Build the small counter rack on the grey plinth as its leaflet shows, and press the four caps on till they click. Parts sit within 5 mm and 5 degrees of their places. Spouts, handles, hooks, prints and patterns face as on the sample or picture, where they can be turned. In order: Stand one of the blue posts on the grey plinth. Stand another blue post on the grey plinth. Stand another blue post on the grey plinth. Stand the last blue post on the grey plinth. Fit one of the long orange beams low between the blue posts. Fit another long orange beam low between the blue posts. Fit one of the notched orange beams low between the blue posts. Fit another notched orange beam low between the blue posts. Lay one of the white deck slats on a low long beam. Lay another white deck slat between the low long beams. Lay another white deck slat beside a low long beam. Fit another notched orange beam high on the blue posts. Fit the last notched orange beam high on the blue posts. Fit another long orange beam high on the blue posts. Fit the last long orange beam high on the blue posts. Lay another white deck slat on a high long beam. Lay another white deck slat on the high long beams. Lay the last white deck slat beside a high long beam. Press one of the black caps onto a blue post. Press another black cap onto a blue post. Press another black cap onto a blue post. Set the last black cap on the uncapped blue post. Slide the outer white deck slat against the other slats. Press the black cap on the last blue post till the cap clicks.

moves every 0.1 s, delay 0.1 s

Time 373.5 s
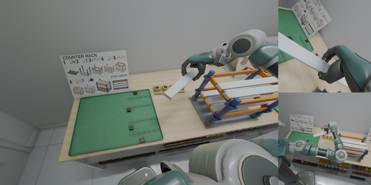C551 R571588349501600499436501576035t514521624i524570625m506571625r490543556l478542551e624556262 E474551

R558497507500512499500e501507484
R558498507500512499500
R558499507500512499500
R558499507500511500500
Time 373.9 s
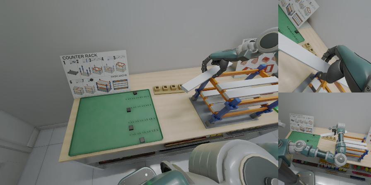C551 R592588352501600498447502585035t514521624i524570625m506571625r490543556l478542551e625558257 E474551

R558499507500511499500
R558499507500512499500e500500503
R558499507500512499500e500501507
R558499507500512499500e499502508
